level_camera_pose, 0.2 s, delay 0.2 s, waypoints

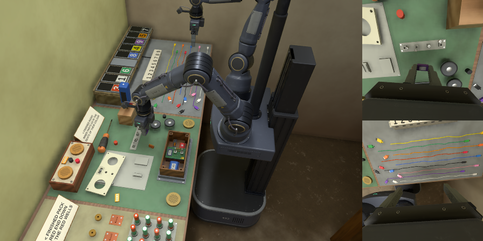R 87 798 1381, 0 100 0, 17 0 99, 110. L -151 997 884, -1 100 0, 32 0 95, 29. Base. Camera 1890, 1 72 69, 100 -2 0
R522699595500600500517500599110 L462749471499600500532500595029 B500500500

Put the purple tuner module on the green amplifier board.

L479742456500600500522500598000
